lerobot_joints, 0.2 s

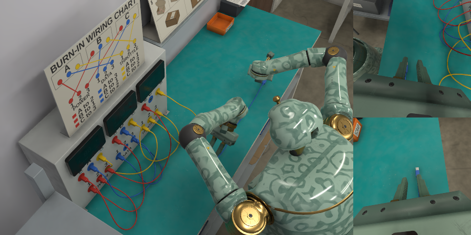R joints 134 56 -135 106 -151 100 -91, 572 -460 91, 27 -61 -75, -91 -41 1, 25. L joints 117 -9 -111 85 -128 144 -49, 432 33 87, -9 67 -74, 99 13 0, 25. Torso joints 178. Base. Camera -68 706 1369, 45 -43 -78, -69 -72 0
{"right_j1.pos": 133.8, "right_j2.pos": 56.1, "right_j3.pos": -135.0, "right_j4.pos": 106.4, "right_j5.pos": -151.2, "right_j6.pos": 99.9, "right_j7.pos": -91.5, "right_grip.pos": 22, "left_j1.pos": 117.1, "left_j2.pos": -9.1, "left_j3.pos": -110.8, "left_j4.pos": 85.5, "left_j5.pos": -128.2, "left_j6.pos": 143.7, "left_j7.pos": -48.7, "left_grip.pos": 22, "t1.pos": 177.7, "forward.pos": 0.0, "left.pos": 0.0, "turn_left.pos": 0.0}

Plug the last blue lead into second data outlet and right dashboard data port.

{"right_j1.pos": 130.1, "right_j2.pos": 57.4, "right_j3.pos": -135.5, "right_j4.pos": 101.8, "right_j5.pos": -152.0, "right_j6.pos": 97.9, "right_j7.pos": -88.9, "right_grip.pos": 22, "left_j1.pos": 112.8, "left_j2.pos": -11.9, "left_j3.pos": -111.1, "left_j4.pos": 80.2, "left_j5.pos": -128.0, "left_j6.pos": 143.7, "left_j7.pos": -44.9, "left_grip.pos": 22, "t1.pos": 177.7, "forward.pos": 0.1, "left.pos": 0.0, "turn_left.pos": 0.0}
